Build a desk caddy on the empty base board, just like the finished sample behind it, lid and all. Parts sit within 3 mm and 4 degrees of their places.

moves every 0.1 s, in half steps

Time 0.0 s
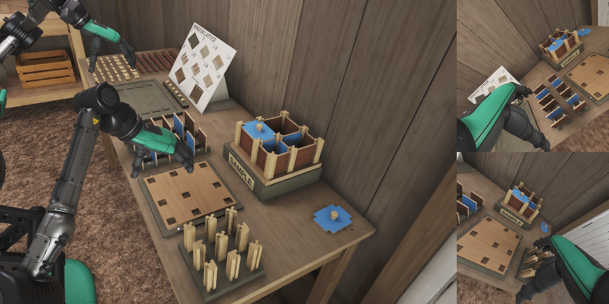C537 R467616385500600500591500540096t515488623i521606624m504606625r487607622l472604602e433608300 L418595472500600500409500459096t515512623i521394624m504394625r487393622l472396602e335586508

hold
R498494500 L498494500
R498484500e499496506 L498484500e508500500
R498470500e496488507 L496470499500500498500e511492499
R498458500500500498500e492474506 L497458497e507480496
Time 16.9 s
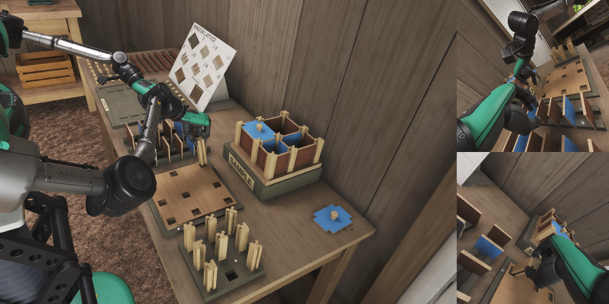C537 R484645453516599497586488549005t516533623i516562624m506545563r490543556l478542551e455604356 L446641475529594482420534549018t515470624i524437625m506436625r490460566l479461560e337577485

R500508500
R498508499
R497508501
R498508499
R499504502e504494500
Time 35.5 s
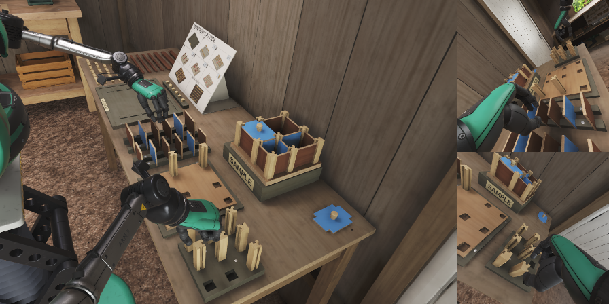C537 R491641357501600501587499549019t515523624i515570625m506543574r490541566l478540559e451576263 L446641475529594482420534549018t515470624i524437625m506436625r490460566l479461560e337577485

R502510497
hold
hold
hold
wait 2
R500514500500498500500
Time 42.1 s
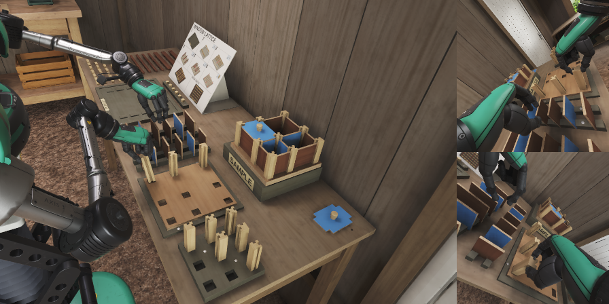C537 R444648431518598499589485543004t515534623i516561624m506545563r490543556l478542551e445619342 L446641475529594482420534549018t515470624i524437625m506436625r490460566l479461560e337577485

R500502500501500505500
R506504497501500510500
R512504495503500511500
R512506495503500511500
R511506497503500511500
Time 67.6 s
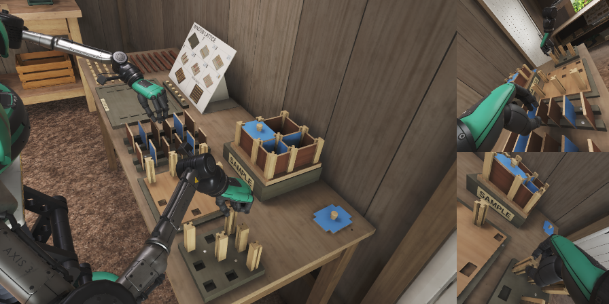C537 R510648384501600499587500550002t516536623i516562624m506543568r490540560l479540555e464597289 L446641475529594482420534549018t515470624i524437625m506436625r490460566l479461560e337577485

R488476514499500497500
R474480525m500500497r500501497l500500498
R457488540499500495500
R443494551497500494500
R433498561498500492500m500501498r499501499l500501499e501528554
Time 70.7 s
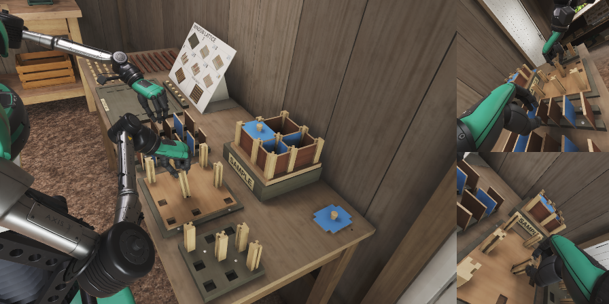C537 R473648417518598496586486549002t516536623i516562624m507544563r490542556l478541551e460612322 L446641475529594482420534549018t515470624i524437625m506436625r490460566l479461560e337577485

R496502502501500503500
R503502499502500508500
R509504496503500511500
R512504495503500511500
R512506495503500511500
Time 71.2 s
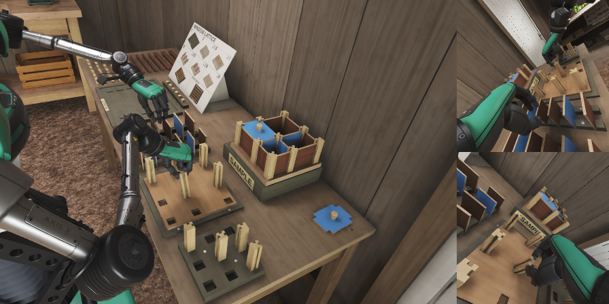C537 R474649417511599498587491549002t516536623i516562624m507544563r490542556l478541551e460612321 L446641475529594482420534549018t515470624i524437625m506436625r490460566l479461560e337577485

R512506495503500511500
R512506495502500513500
R511506497503500511500
R508504498502500508500
R503502499
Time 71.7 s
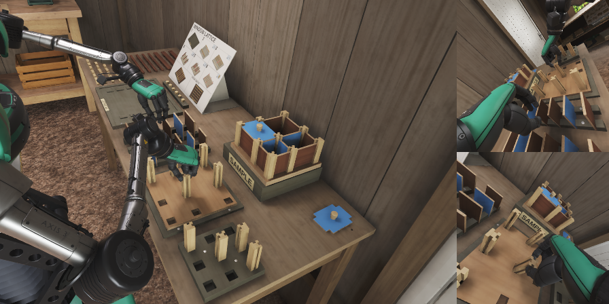C537 R476650416502600500587498549002t516536623i516562624m507544563r490542556l478541551e461612318 L446641475529594482420534549018t515470624i524437625m506436625r490460566l479461560e337577485

hold
hold
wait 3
Rt504532483i506468484m500500501r500501500
Rt502516494i503483494m500500504r500500502l501499503
Rt500495500i500501500m500499509r500499505
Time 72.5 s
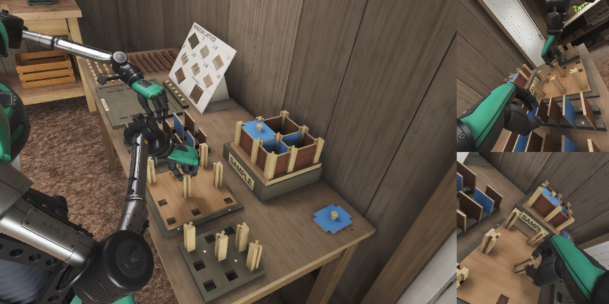C537 R476650416502600500587498549002t516536623i516562624m507544564r490542557l478541552e461612318 L446641475529594482420534549018t515470624i524437625m506436625r490460566l479461560e337577485

Rt499487501i499508501m500499506r500498509l501498506
Rt499487501i499509501
Rt499489501i499508501m500500502l500499504
R500500500t500497500i500502500
Rm500500502
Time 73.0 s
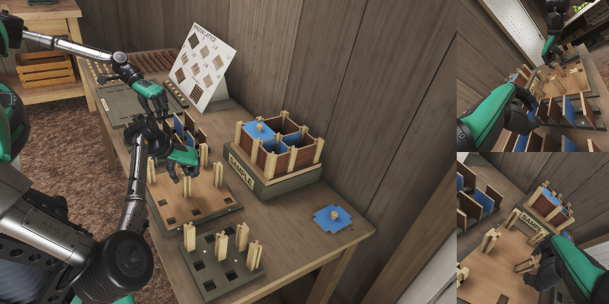C537 R476651416502600500587498549021t514522624i515571625m507543572r490540566l479539559e461612318 L446641475529594482420534549018t515470624i524437625m506436625r490460566l479461560e337577485

R500496500t501502500m500500502
R500488500i500499500m500500502
R500474500
R500462500
R512462486
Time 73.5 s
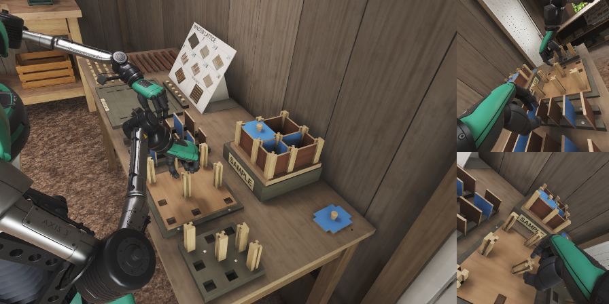C537 R476645416502600500587498549018t515523624i515571625m507543573r490540566l479539559e461611319 L446641475529594482420534549018t515470624i524437625m506436625r490460566l479461560e337577485

R533472463
R552486438
R566494420e514468416
R573496413e512460407
R574496411500498500500e506456409
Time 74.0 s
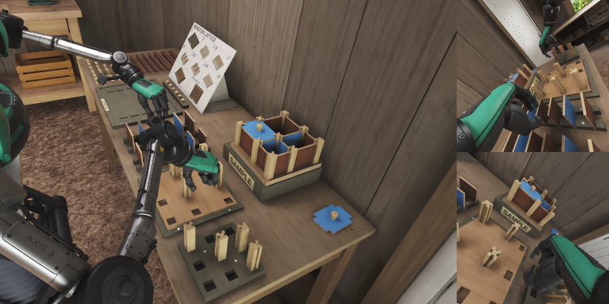C537 R491642398502600501587498549018t515523624i515570625m507543573r490540566l479539559e464604302 L446641475529594482420534549018t515470624i524437625m506436625r490460566l479461560e337577485

R574496411
R574496411
R573496413499500502500
R575496414
R575494414
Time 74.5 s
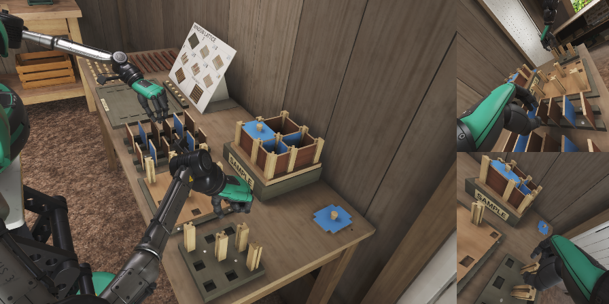C537 R510641375501600500587499550018t515523624i515570625m507543573r490540566l479539559e463592282 L446641475529594482420534549018t515470624i524437625m506436625r490460566l479461560e337577485

R573496413
R565498422
R553500436
R537504456
R516510479
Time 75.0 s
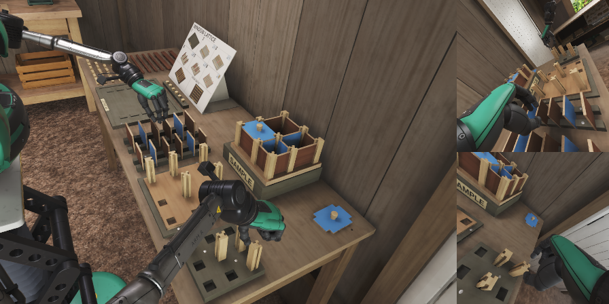C537 R524641359501600500587499549018t515523624i515570625m507543573r490540566l479539559e460583273 L446641475529594482420534549018t515470624i524437625m506436625r490460566l479461560e337577485

R503510495
hold
R499500502
hold
hold
R500500500
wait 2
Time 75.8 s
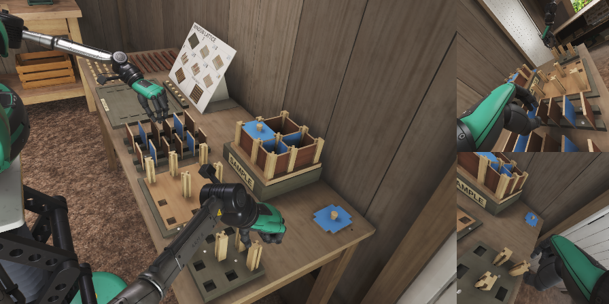C537 R524642359501600500587499549018t515523624i515570625m507543573r490540566l479539559e460583272 L446641475529594482420534549018t515470624i524437625m506436625r490460566l479461560e337577485

R500514500
R500528500499500502500
R498536499
R498532499t500502500i500498500e501506505
R500522500t500503500i500496500
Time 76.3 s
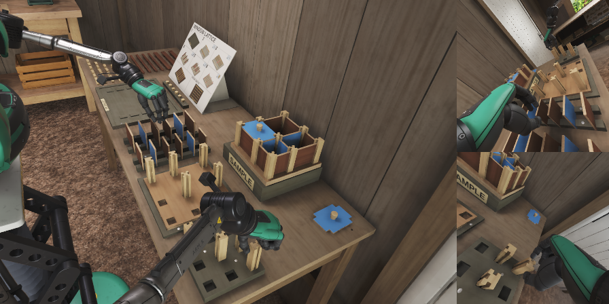C537 R524649359500600500587500549018t515524624i515570625m507543573r490540566l479539559e460585274 L446641475529594482420534549018t515470624i524437625m506436625r490460566l479461560e337577485

R502510501t500511498i501488498m500501498r500500498l500501499
Rt500501500i500498500m499501501r501500500l500500501
Rt500498501i500503501r500500501
Rt500502500i500497500r500500501l501500501
Rt502521494i503478493m500500498r500500498l501501498
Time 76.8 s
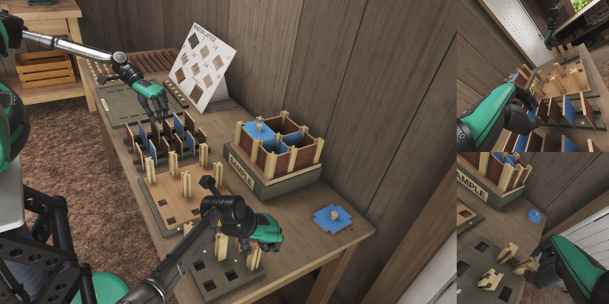C537 R524650359501600500587499549013t515527624i516566626m506544574r490540566l479539560e460586274 L446641475529594482420534549018t515470624i524437625m506436625r490460566l479461560e337577485

Rt504536484i506464482m500500497r500500497l501500497
Rt500505499i500495499m500499500r500500501l500499500
Rt502520493i503481493m500500499r500500499l500500499
Rt504534484i506468483m500500497r500500497l500501498
Rt505538480i507464479r500500497l501500497
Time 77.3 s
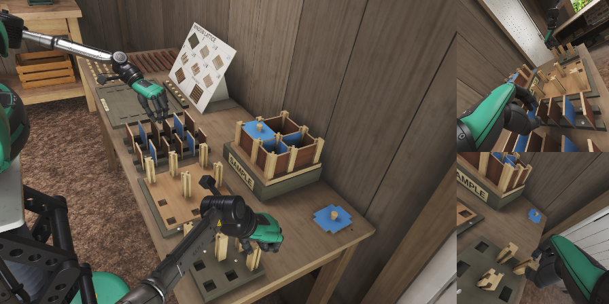C537 R524650359501600500587499549005t515532623i516560625m506544571r490540563l479539557e460586274 L446641475529594482420534549018t515470624i524437625m506436625r490460566l479461560e337577485

R498494499t505539480i507463479m500500497r500500497l501501498
R498488499m500500497r500500497l500501498
R500480500m500500497l500500498
R500472500m500500497r500501497l500500498
R500460500
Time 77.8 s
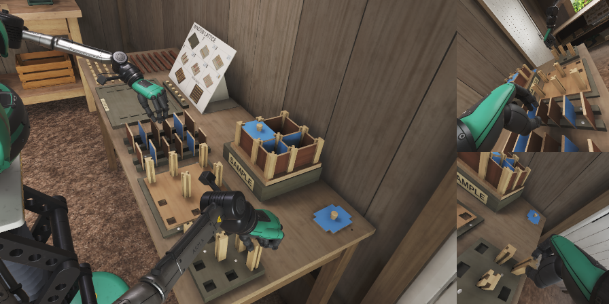C537 R524647359501600500587499549004t515534623i516561625m506544566r490540559l479540554e460584273 L446641475529594482420534549018t515470624i524437625m506436625r490460566l479461560e337577485

R500450500499498497500m500500497r500501498l500501498
R496432502
R491418508499500497500m500501498r499501499
R472416521499500497500
R450428536498500496500
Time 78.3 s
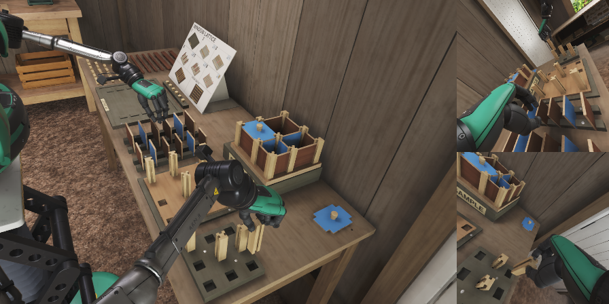C537 R521629361503600499587498550004t515534623i516561625m506545563r490542557l478541552e461579272 L446641475529594482420534549018t515470624i524437625m506436625r490460566l479461560e337577485

R432452551498500496500r500501499l500501499
R420474560498500496500
R416494562499500497500
R416504562499500497500
R416512562498500496500e517546556
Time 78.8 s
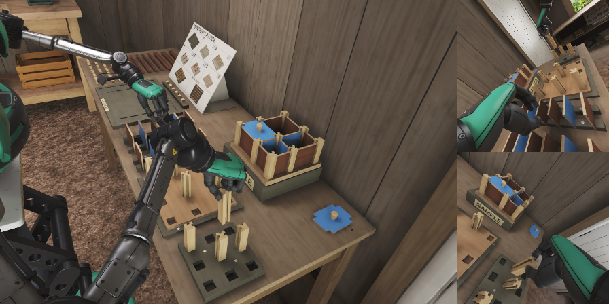C537 R501623375507600498587495550004t515534623i516561625m506545563r490542556l478542551e464586279 L446641475529594482420534549018t515470624i524437625m506436625r490460566l479461560e337577485

R415512564499500495500e516548565
R415512564e512550571
R413514563499500497500e506552577
R414514561498500496500
R416516562498500496500
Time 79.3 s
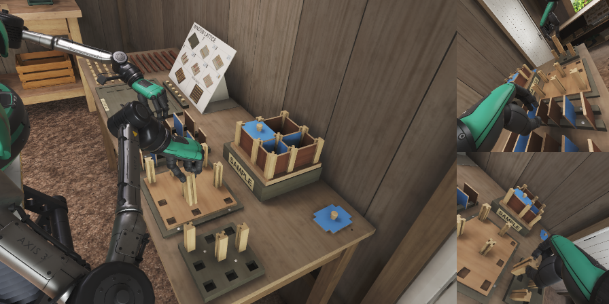C537 R480626392511599496586492550004t515534623i516561625m506545563r490542556l478542551e467599298 L446641475529594482420534549018t515470624i524437625m506436625r490460566l479461560e337577485

R417522561498500496500
R420530560499500495500
R428546553
R438558543499500497500e477530552
R459562527499500497500e481520529
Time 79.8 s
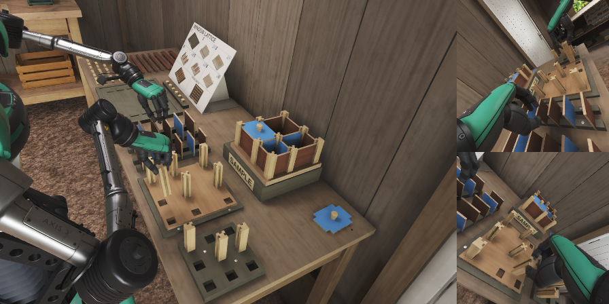C537 R461636406514599495586490549004t515534623i516561625m506545563r490542556l478542551e462610318 L446641475529594482420534549018t515470624i524437625m506436625r490460566l479461560e337577485

R479556513e486514508
R494540503
R498524499500498500500
hold
R500502500500500500500
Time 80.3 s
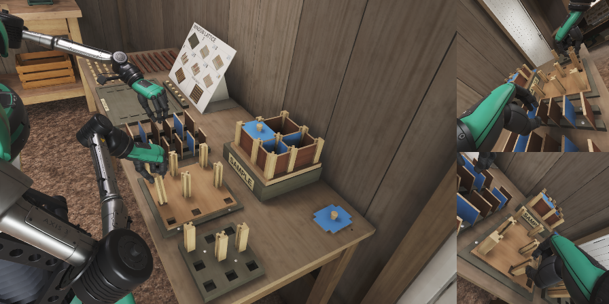C537 R458645408516599494586489550004t514534623i516561625m506545563r490542556l478542551e460612319 L446641475529594482420534549018t515470624i524437625m506436625r490460566l479461560e337577485

hold
hold
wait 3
R498500499504504498500
R498500499507510495500
R497502498507510495500
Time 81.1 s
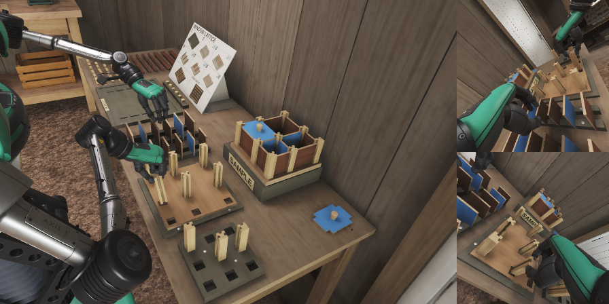C537 R458645408517598497587487547004t515534623i516561625m506545563r490542556l478542551e460613319 L446641475529594482420534549018t515470624i524437625m506436625r490460566l479461560e337577485

R497506498
R498508499
R500508500
R500506500
R497504501
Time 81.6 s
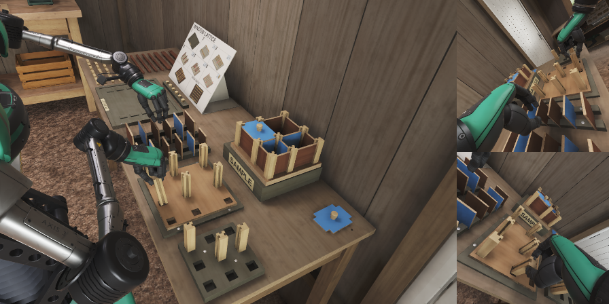C537 R458647408518598498588485545004t515534623i516561625m506545563r490542556l478542551e459613318 L446641475529594482420534549018t515470624i524437625m506436625r490460566l479461560e337577485

R496504500
R495502501
R497502501501500503500
R503502499503500506500
R509504496504500509500
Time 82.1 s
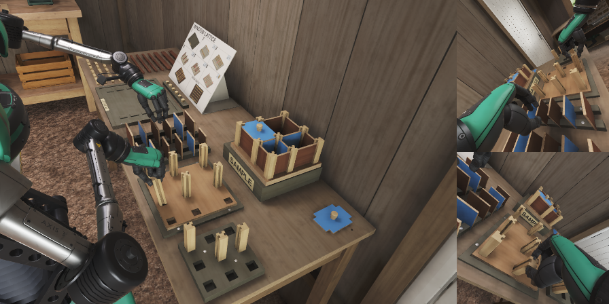C537 R457648408516599498589486544004t514534623i516561625m506545563r490542556l478542551e458614318 L446641475529594482420534549018t515470624i524437625m506436625r490460566l479461560e337577485

R512506495505500512500
R512506495504500514500
R511506497502500513500
R513506498503500511500
R511506497503500511500
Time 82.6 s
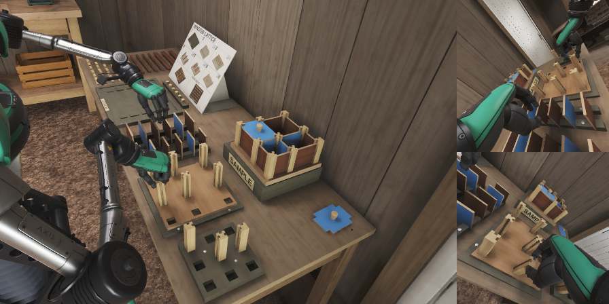C537 R460650407506600501590494544004t514534623i516561625m506545563r490542556l478542551e459613313 L446641475529594482420534549018t515470624i524437625m506436625r490460566l479461560e337577485

R506504497
hold
hold
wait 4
Rt506536481i507464479r500501500
Rt504525489i505474488m500500502r500499502l500499501
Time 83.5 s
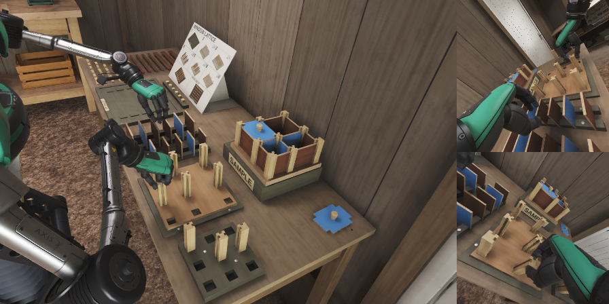C537 R460650407503600502590497544004t514534623i516561625m506545563r490543556l478542551e459613312 L446641475529594482420534549018t515470624i524437625m506436625r490460566l479461560e337577485

Rt502505498i501495497m500499505r500499504l501498505
Rt501491501i500508500m500499506r500498508l501497506
Rt501490501i500510501r500499505l501498506
Rt500489501i499510501
Rt499495501i499504501m500500502r500500502
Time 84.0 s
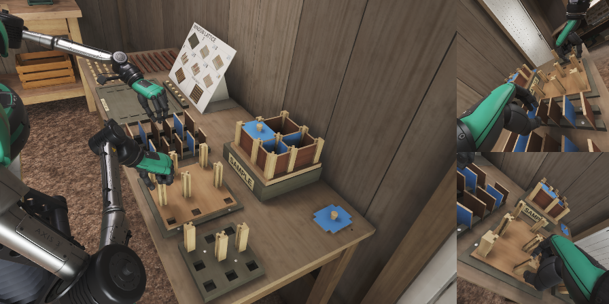C537 R460651407503600502590497544019t515524624i515571625m506544569r490541563l479539558e459613312 L446641475529594482420534549018t515470624i524437625m506436625r490460566l479461560e337577485

Rt500499500m500500502l500500502
R500498500i500498500m500500502r500500502
R500492500t500501500m500500502r500500502
R500482500t500501500m500500502
R500466500m500500502
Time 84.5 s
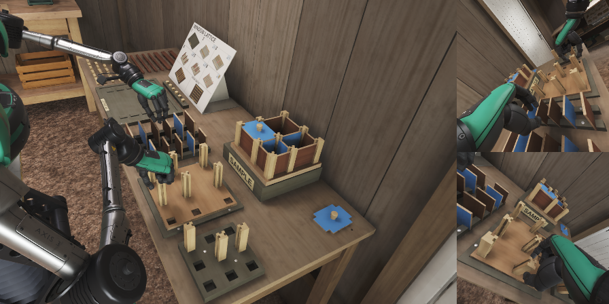C537 R460649407503600502590497544019t515523624i515571625m506544572r490541566l479539560e459612312 L446641475529594482420534549018t515470624i524437625m506436625r490460566l479461560e337577485

R506460497m500500502
R528468484e519480483
R550482469
R572490456499498502500
R585494448499496502500
